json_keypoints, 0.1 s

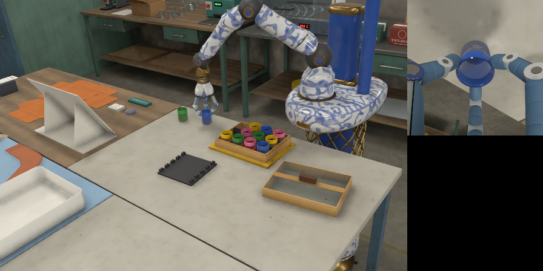R 282 -449 63, -1 1 -100, 22 -98 -1, 43, tips 0 -29 146, 25 15 146, -25 15 146. Base. Camera 1552 794 887, -62 -62 -47, -68 73 -8
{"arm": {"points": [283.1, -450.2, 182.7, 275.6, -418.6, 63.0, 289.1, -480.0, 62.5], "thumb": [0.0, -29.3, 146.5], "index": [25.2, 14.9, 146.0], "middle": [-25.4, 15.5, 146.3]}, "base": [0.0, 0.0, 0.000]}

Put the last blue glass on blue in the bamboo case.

{"arm": {"points": [282.6, -448.1, 190.5, 277.6, -425.3, 70.6, 286.8, -470.0, 70.4], "thumb": [0.0, -14.3, 140.5], "index": [6.7, 3.8, 138.0], "middle": [-5.9, 2.9, 137.2]}, "base": [0.1, -0.1, 0.000]}
